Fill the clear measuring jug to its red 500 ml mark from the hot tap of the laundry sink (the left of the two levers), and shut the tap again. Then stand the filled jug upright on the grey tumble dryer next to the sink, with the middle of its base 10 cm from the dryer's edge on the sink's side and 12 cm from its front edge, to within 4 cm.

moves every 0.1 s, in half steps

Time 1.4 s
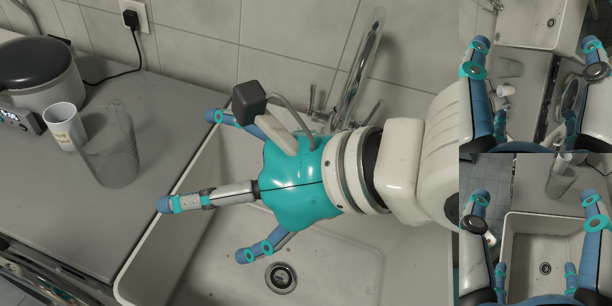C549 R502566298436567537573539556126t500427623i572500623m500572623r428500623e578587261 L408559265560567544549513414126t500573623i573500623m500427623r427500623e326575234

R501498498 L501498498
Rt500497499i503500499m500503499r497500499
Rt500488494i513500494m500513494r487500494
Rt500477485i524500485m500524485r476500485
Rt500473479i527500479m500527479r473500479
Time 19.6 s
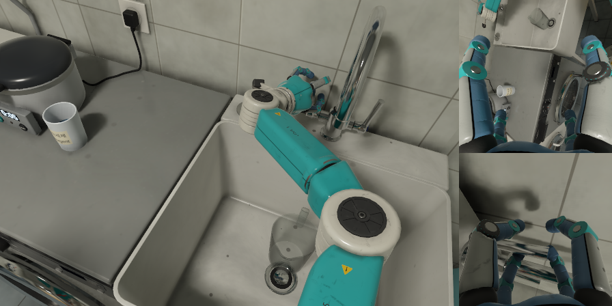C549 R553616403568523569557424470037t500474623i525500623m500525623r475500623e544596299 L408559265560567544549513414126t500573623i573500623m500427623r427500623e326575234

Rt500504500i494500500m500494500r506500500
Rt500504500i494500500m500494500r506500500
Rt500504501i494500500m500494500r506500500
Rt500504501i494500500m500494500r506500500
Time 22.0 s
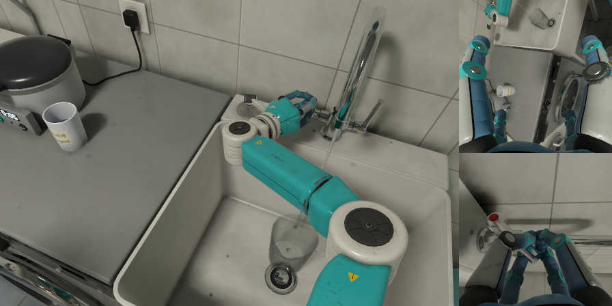C549 R548618391575504566551433446000t500494622i505500623m500505623r495500623e548601297 L408559265560567544549513414126t500573623i573500623m500427623r427500623e326575234

R479496471
R476478469
R471468465
R468468463
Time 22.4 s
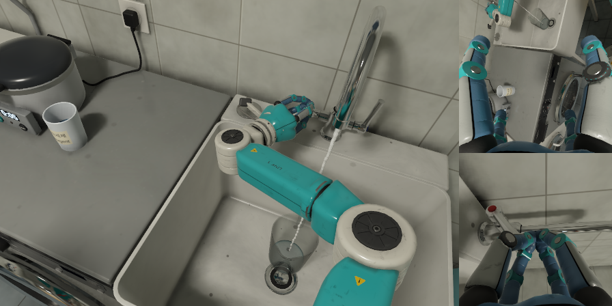C549 R544615386575502566552436443000t500495622i505500623m500505623r495500623e550599296 L408559265560567544549513414126t500573623i573500623m500427623r427500623e326575234

R469490464e505490496
R475514466e500500500
R481532473
R488536483
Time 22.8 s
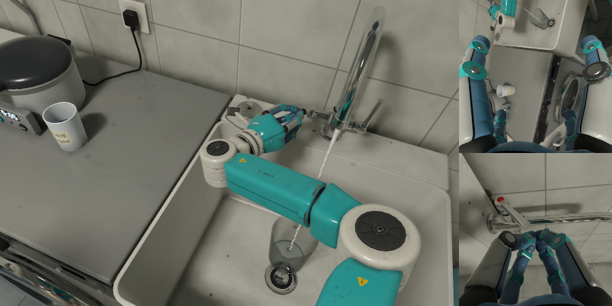C549 R538617379575502566552436443000t500495622i505500623m500505623r495500623e550599295 L408559265560567544549513414126t500573623i573500623m500427623r427500623e326575234

R504534505
R519528524
R523522530t500525479i463500463m500463462r537500462
R519518524t500519485i470500473m500469472r531500472
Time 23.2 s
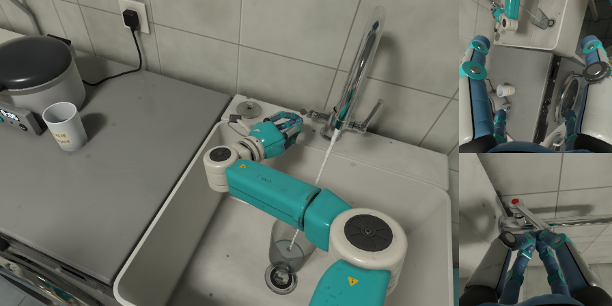C549 R541624383575502566552436443000t500495622i505500623m500505623r495500623e549603296 L408559265560567544549513414126t500573623i573500623m500427623r427500623e326575234

R512508514t500513490i478500482m500477482r523500482
Rt500507495i487500491m500486490r514500490
Rt500500499i496500497m500496497r504500497
hold
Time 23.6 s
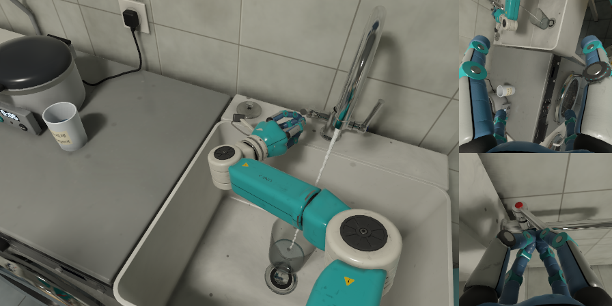C549 R542626385575502566552436443001t500493622i506500623m500507623r494500623e548604297 L408559265560567544549513414126t500573623i573500623m500427623r427500623e326575234

hold
Ri495500497
Rt500499500i499500500m500499499r501500499
Rt500501500
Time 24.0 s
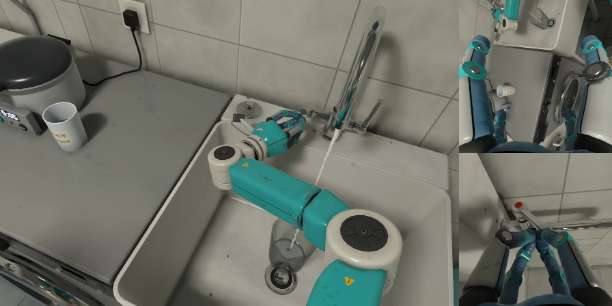C549 R542626385575502566552436443003t500491622i507500623m500508624r493500624e548604297 L408559265560567544549513414126t500573623i573500623m500427623r427500623e326575234

Rt500501500
hold
Rt500502500m500497500r503500500
hold
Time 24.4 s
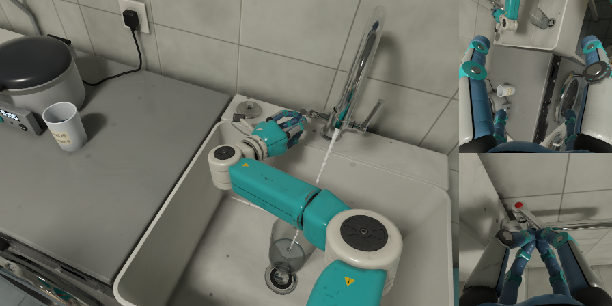C549 R542626385575502566552436443004t500491623i508500624m500508624r492500624e548604297 L408559265560567544549513414126t500573623i573500623m500427623r427500623e326575234

Rt500500499i498500498m500498498r502500498
Rt500502498i494500497m500495496r506500496
Rt500503498i494500497m500495496
hold
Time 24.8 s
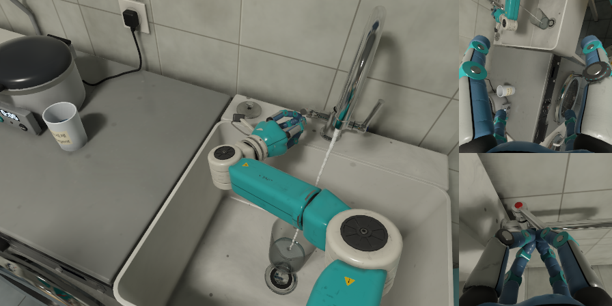C549 R542626385575502566552436443003t500491622i507500623m500508623r493500623e548604297 L408559265560567544549513414126t500573623i573500623m500427623r427500623e326575234

Ri495500497
hold
hold
hold
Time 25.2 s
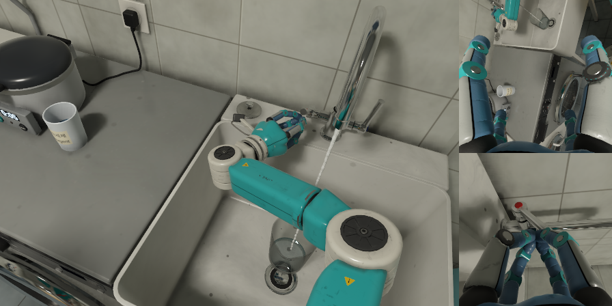C549 R542626385575502566552436443003t500492622i507500623m500508623r493500623e548604297 L408559265560567544549513414126t500573623i573500623m500427623r427500623e326575234

hold
hold
hold
hold
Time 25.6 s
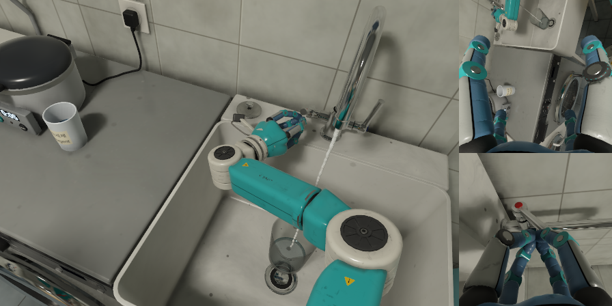C549 R542626385575502566552436443003t500492622i507500623m500508623r493500623e548604297 L408559265560567544549513414126t500573623i573500623m500427623r427500623e326575234

hold
hold
hold
hold
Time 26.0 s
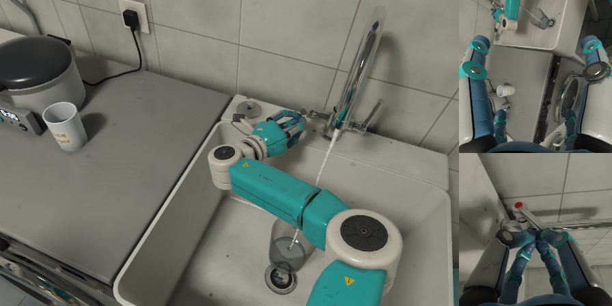C549 R542626385575502566552436443003t500492622i507500623m500508623r493500623e548604297 L408559265560567544549513414126t500573623i573500623m500427623r427500623e326575234

hold
hold
hold
hold
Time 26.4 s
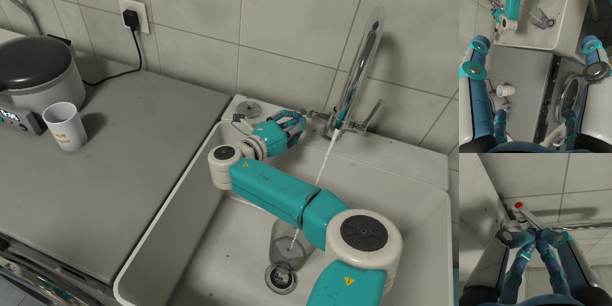C549 R542626385575502566552436443003t500492622i507500623m500508623r493500623e548604297 L408559265560567544549513414126t500573623i573500623m500427623r427500623e326575234

hold
hold
hold
hold
